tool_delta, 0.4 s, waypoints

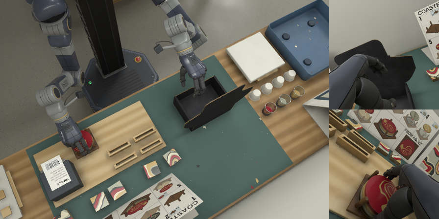R -303 1165 303, 9 99 -15, 50 -17 -85, 96, tips 15 -10 124, 23 104 125, 6 104 126, -10 40 66, -22 39 60. L 129 992 465, 1 92 -40, -64 32 70, 56, tips 15 -11 125, 24 -82 125, 6 -82 125, -10 -40 66, -21 -39 60. Base. Camera 1211, 3 93 36, 100 -3 0

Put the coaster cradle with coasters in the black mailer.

R500500500500500500474t501526502i499484503m500487500r500500498l501501498 L500500500500500500499t500500500i500500500m500500500r500500500l500500500
